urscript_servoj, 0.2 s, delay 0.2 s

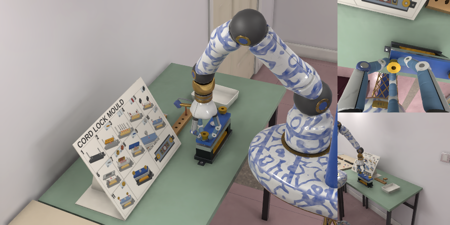R joints -49 35 -52 130 49 37 68, 409 27 113, 1 0 -100, -31 -95 -1, 24, tips 0 -19 146, 17 9 146, -21 9 146. Torso joints 583. Base. Camera -193 1316 1209, 41 -71 -57, -88 -46 -5
servoj([-0.8529, 0.6099, -0.9092, 2.2603, 0.8501, 0.6503, 1.1951])
rq_move(212)
set_thumb([0.000, -0.019, 0.146])
set_index([0.017, 0.009, 0.146])
set_middle([-0.021, 0.009, 0.146])
set_torso([0.583])
set_base([0.000, 0.000, 0.0000])

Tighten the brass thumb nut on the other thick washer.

servoj([-0.9862, 0.7383, -1.0899, 2.2638, 1.0243, 0.7700, 1.9998])
rq_move(238)
set_thumb([0.000, -0.006, 0.140])
set_index([-0.003, 0.005, 0.136])
set_middle([-0.002, 0.001, 0.138])
set_base([0.000, 0.000, -0.0004])
